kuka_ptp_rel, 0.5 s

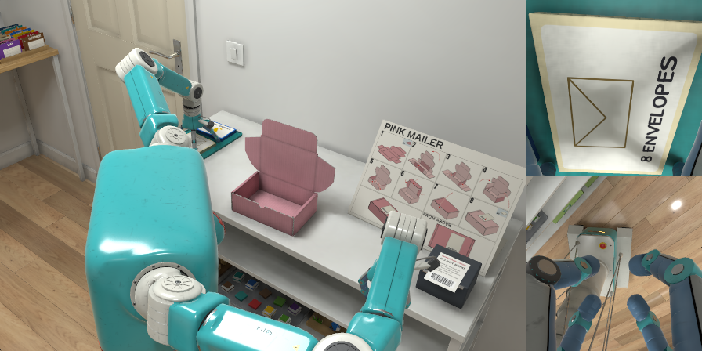R joints 85 64 -60 102 -76 93 12, 463 -224 165, 0 14 -99, -69 -71 -10, 36, tips 0 -24 123, 25 0 123, 0 25 123, -25 0 123. L joints 68 127 -116 87 -56 53 -136, 129 744 8, 0 0 -100, -3 -100 0, 126, tips 0 87 113, 88 0 113, 0 -88 114, -88 0 114. Torso joints 384. Base. Camera 89 -889 968, 15 81 -56, 98 -17 1

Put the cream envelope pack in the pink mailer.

R: GRIP(36.0)
L: PTP_REL {A1 -0.04, A2 0.48, A3 1.12, A4 0.58, A5 -0.80, A6 0.86, A7 -0.95}
L: SET_thumb({thumb_x 0.0, thumb_y -9.4, thumb_z 6.4})
L: SET_index({index_x -14.0, index_y 0.0, index_z 8.9})
L: SET_middle({middle_x 0.0, middle_y 11.0, middle_z 7.8})
L: SET_ring({ring_x 12.7, ring_y 0.0, ring_z 8.5})
